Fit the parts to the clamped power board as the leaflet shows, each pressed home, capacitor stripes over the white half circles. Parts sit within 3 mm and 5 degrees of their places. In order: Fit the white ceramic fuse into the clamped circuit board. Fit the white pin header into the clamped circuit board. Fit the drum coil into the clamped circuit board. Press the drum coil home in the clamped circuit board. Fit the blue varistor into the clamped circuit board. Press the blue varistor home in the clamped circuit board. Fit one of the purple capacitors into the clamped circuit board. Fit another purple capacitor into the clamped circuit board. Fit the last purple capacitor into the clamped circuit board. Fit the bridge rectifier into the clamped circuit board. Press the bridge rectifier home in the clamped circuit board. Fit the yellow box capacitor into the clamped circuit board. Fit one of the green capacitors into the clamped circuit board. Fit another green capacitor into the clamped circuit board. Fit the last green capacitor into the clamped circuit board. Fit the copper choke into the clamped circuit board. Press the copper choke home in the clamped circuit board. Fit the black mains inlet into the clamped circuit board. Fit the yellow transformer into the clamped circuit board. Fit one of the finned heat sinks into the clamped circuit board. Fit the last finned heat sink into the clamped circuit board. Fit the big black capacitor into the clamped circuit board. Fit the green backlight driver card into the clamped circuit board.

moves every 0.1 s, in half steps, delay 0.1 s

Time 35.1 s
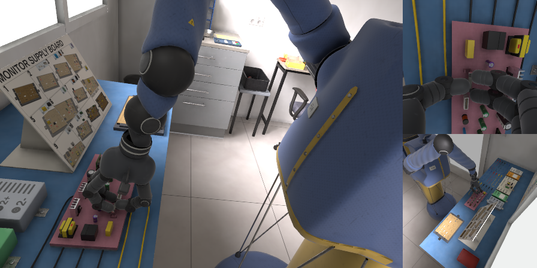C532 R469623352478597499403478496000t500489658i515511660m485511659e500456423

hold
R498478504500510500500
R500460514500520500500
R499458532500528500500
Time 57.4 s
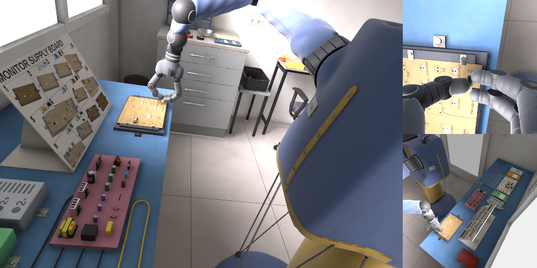C532 R478622500488599500599512505001t500488659i515511661m485511661e564508570

R504500496500502504500
R504500496500500504500
R502500498
R500500498
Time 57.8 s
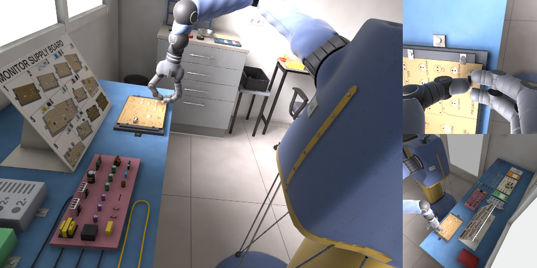C532 R478623499485599500599515504001t500488659i515511661m485511661e565509571

hold
R502500498
hold
R502500498
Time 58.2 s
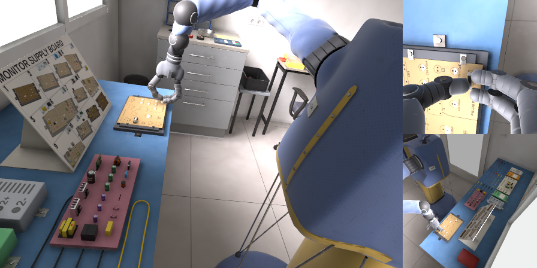C532 R478623499485599500599515504001t500488659i515511661m485511661e565509571

R502500496
R502502496
R502500498
hold
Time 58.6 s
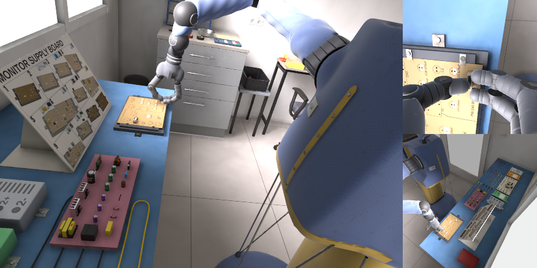C532 R478624499485599500599515504001t500488659i515511661m485511661e565509571

hold
hold
R502500498
R502502498
R502506498500500498500
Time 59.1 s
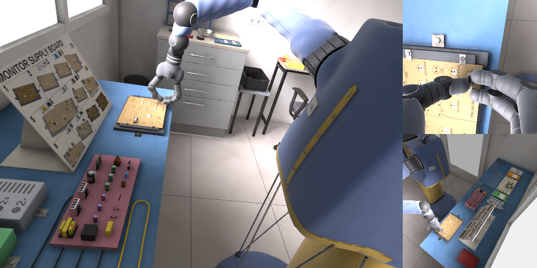C532 R478624499485599500599515504001t500488659i515511661m485511661e565510571

R502510498
R502514498
R502516498e501528508
Re505532510
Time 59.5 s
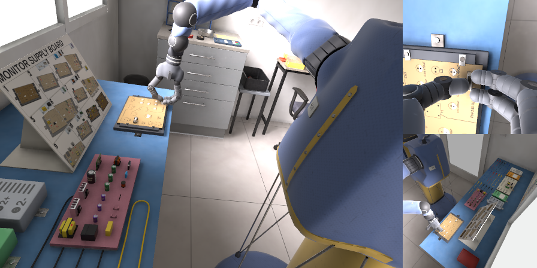C532 R478625499485599500599515504001t500487658i515511660m485511660e564510571

hold
R502508498500500500500
R502500498
R502496498
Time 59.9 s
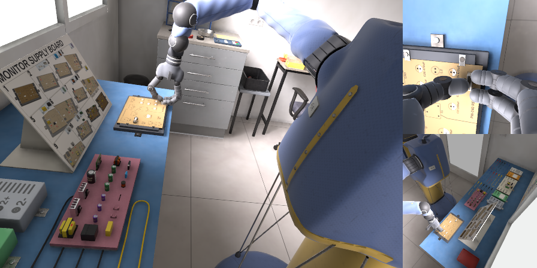C532 R478625499485599500599515504001t500487658i515511660m485511660e565512571

R502494498
hold
R502494498
hold
hold
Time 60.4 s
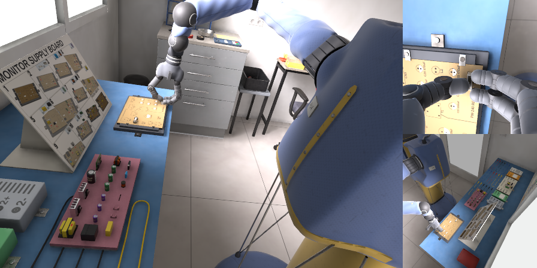C532 R478625500485599500599515504001t500488659i515511660m485511661e565513572

Rt500506496i500494497m500494497
R502496498t500500499i500499500m500499500
Rt500498500i500502500m500502500
R502492496t500499500i500501500m500501500
R501476490500498500500t500498500i500502500m500502500
R500458480500496500500t500495500i500505500m500505500
R499454452502492498500t500496500i500504500
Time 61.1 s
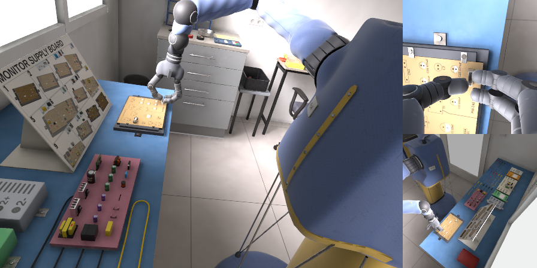C532 R478622498485599499599515505004t500486659i515512660m485512661e565512571

R496458422502488496500
R493470398502486496500
R492484390502484496500e414460447
R494492388502482496500e411460441
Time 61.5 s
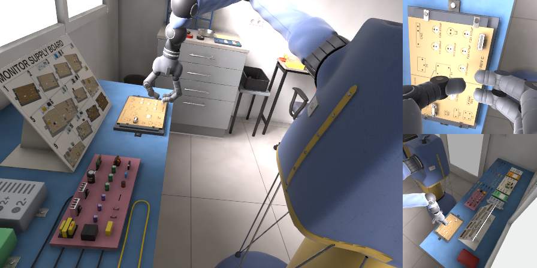C532 R477614481487599499598513514011t500483659i515516661m485516661e554504565

R494494388502480496500e411468437
R496496388502480496500e410476433
R494498390502480496500e414478431
R494498388500478496500e417478424
